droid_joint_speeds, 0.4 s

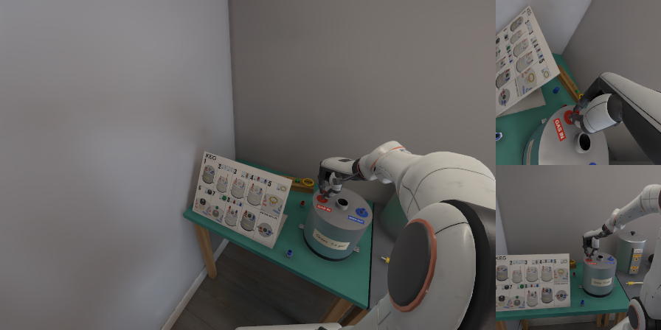R joints 31 -5 122 32 45 -83, 539 -153 252, 7 1 -100, 98 19 7, 0, tips 22 54 176, 23 79 177, 9 64 90, -14 60 80, -31 59 73. Torso joints 467. Base. Camera 27 153 787, 79 -3 -61, -4 -100 0

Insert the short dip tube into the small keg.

[0.00, 0.00, 0.01, 0.02, -0.01, -0.02, 1.00, 0.000, 0.000, 0.000, 0.000, 0.000, 0.000, 0.000, 0.000, 0.000, 0.000, 0.000, 0.000, 0.000, 0.000, 0.000, 0.000, 0.000, 0.000, 0.000]
